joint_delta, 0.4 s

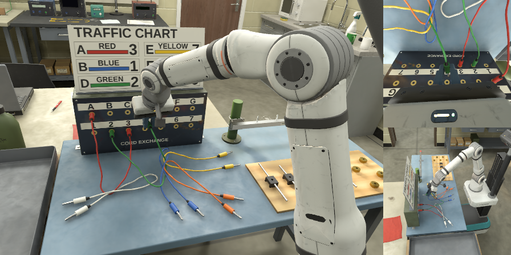R joints -24 17 100 -17 38 33, 621 206 1021, 48 1 -88, -4 100 -1, 13. Torso joints 407. Base. Camera -108 362 1464, 79 -33 -52, -34 -94 8

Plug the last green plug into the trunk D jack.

R499534445467537579487 B500500500
